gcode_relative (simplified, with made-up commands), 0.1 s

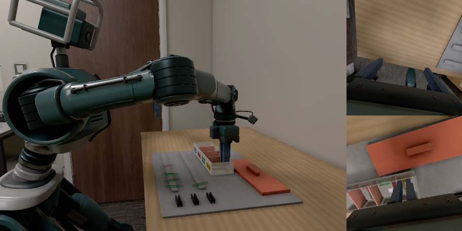R 525 -128 39, 1 -1 -100, 0 -100 1, 10. L 344 282 146, 0 0 -100, 0 -100 0, 110. Base. Camera 258 -800 305, 15 98 -16, 99 -16 -2

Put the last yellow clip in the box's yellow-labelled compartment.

T1 G91 G1 X0.0 Y-0.3 Z-1.7 A0.0 B0.0 C0.0 S8.3
